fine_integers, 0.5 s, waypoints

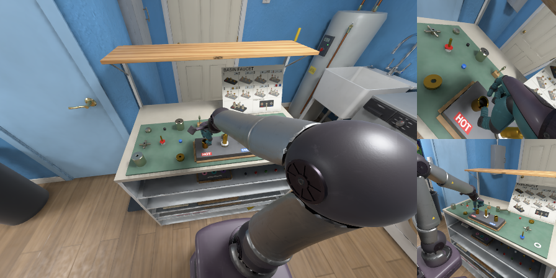R 489 95 85, 0 0 -100, 96 27 0, 14, tips 17 26 107, 17 68 108, 7 43 74, -10 40 65, -22 40 59. Base. Head -7 46. Camera 21 143 579, 69 -9 -72, -13 -99 0
48902,9486,8471,-18958,-25036,6,1427,1733,2613,10669,1715,6773,10759,667,4307,7381,-973,3984,6544,-2166,3994,5884,0,0,0,-1301,8001

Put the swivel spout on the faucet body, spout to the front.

48934,9455,10443,-18964,-25034,4,1434,1729,2623,10668,1701,6778,10752,668,4373,7322,-972,3980,6656,-2086,3916,5937,6,-13,0,-1299,8001
